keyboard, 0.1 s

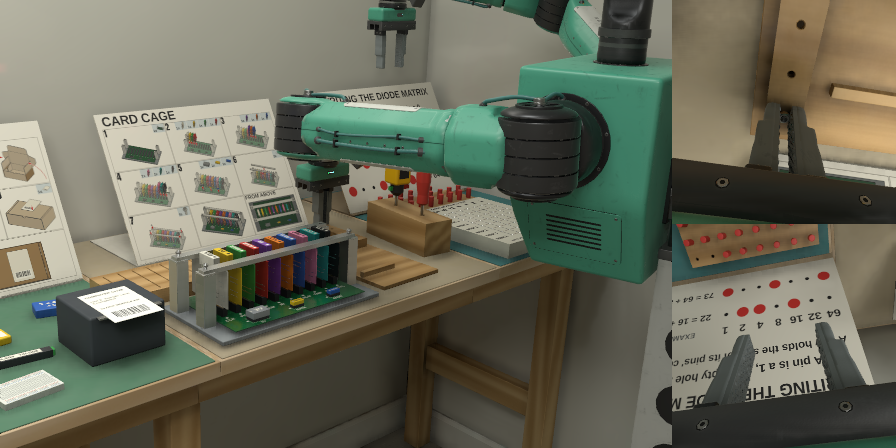R 130 202 1943, 1 100 0, -74 0 -68, 50. L -14 510 1708, 0 100 0, -74 0 -68, 8. Base. Camera 549, 1 29 96, 100 -3 0

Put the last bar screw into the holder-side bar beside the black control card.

L> r3 x8
